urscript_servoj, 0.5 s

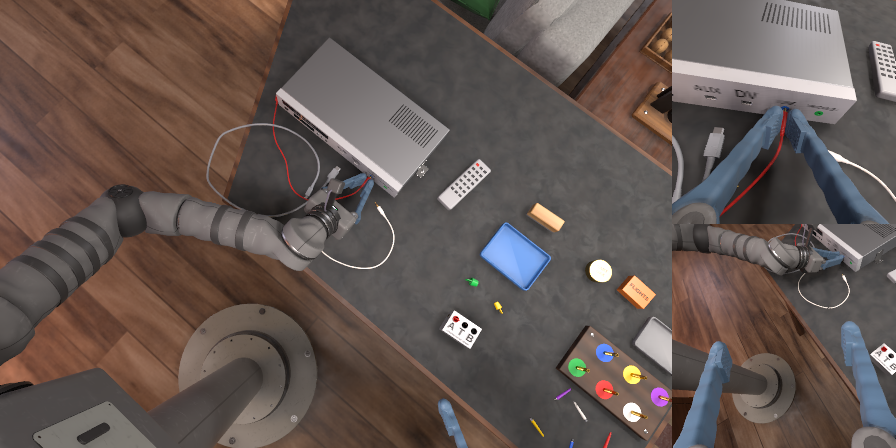R joints 15 58 23 134 -105 117 -51, 353 -258 333, 22 72 -66, 92 -38 -11, 124. L joints 45 20 -69 94 20 -84 -84, 672 53 37, 84 0 -55, 0 -100 0, 5. Camera 427 -65 947, 14 11 -98, 65 -76 1
servoj([0.2652, 1.0045, 0.4011, 2.3315, -1.8323, 2.0349, -0.8832]) # right
rq_move(0) # right
servoj([0.7821, 0.3571, -1.2068, 1.6386, 0.3446, -1.4640, -1.4626]) # left
rq_move(246) # left

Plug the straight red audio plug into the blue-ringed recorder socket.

servoj([0.2657, 1.0048, 0.4001, 2.3309, -1.8326, 2.0344, -0.8830]) # right
servoj([0.8080, 0.3520, -1.2063, 1.5988, 0.3658, -1.4261, -1.4919]) # left
rq_move(255) # left
